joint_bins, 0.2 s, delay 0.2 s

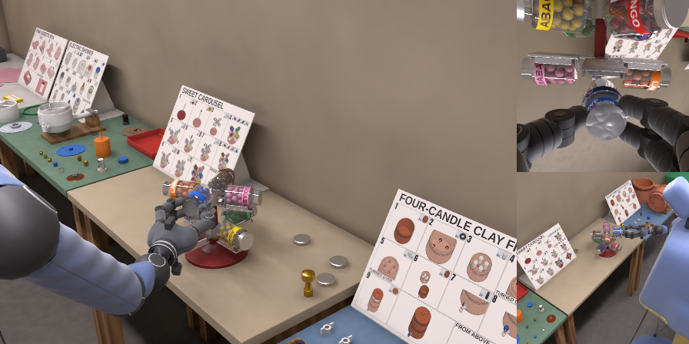R joints 77 86 -132 123 41 17 -28, 610 -355 197, 73 68 2, -68 73 1, 29, tips 0 -25 176, 15 25 178, -15 27 178. Torso joints 744. Base. Camera -4 -1582 899, 50 76 -41, 82 -57 -5

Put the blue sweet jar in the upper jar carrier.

127 127 128 126 128 130 129 23 128 128 128 128 128 128 128 128 128 128 128 128 128
